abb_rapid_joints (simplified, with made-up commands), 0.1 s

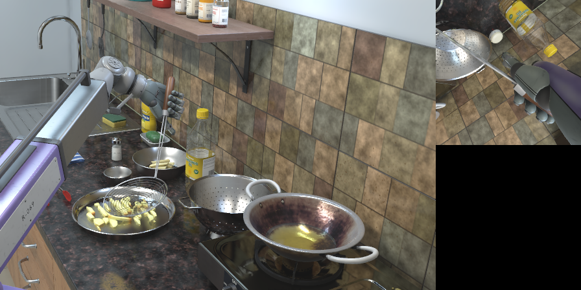R joints -93 105 239 -57 -77 -48, 210 756 333, 98 -13 -15, 2 83 -56, 0, tips 63 96 79, 21 35 72, 5 31 67, -11 28 62, -27 33 63. Torso joints 663. Camera 612 -576 799, -21 91 -37, 97 25 6
MoveAbsJ [-93.0,105.0,239.5,-57.1,-76.8,-48.1], v10, fine, tool0;
g_MoveTo 0.0;
Set_thumb [63.4,96.4,79.3];
Set_index [21.5,35.0,72.0];
Set_middle [5.2,30.6,66.6];
Set_ring [-11.1,28.3,62.5];
Set_little [-27.0,33.1,63.4];
Set_torso [663.3];

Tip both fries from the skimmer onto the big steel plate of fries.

MoveAbsJ [-95.5,103.5,278.8,-60.9,-80.2,-51.9], v1500, fine, tool0;
Set_thumb [64.1,96.1,80.0];
Set_index [22.1,35.6,69.1];
Set_middle [5.3,31.2,62.4];
Set_ring [-11.2,28.8,59.0];
Set_little [-27.1,33.6,62.2];
